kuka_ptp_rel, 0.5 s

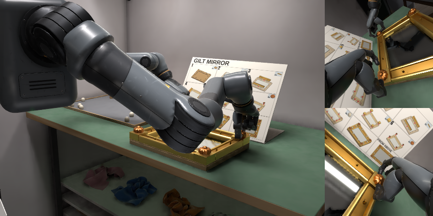R joints 34 43 -39 95 41 -59 23, 656 -169 43, 1 2 -100, 93 37 2, 15, tips 16 25 107, 26 68 109, 6 45 63, -13 42 57. L joints 44 54 -50 105 73 -54 -8, 588 101 70, 0 -2 -100, -52 85 -2, 28, tips 17 -16 108, 27 -77 109, 6 -44 75, -13 -40 66. Torso joints 632. Base. Camera -112 -860 393, 53 81 -25, 84 -55 1

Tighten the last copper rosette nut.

R: GRIP(0.4)
R: SET_thumb({thumb_x 1.4, thumb_y -0.1, thumb_z 0.0})
L: PTP_REL {A1 0.88, A2 0.72, A3 1.04, A4 0.99, A5 1.03, A6 -1.45, A7 0.63}
L: GRIP(30.4)
L: SET_thumb({thumb_x -0.1, thumb_y 1.9, thumb_z 4.0})
L: SET_index({index_x -0.4, index_y -2.3, index_z 6.1})
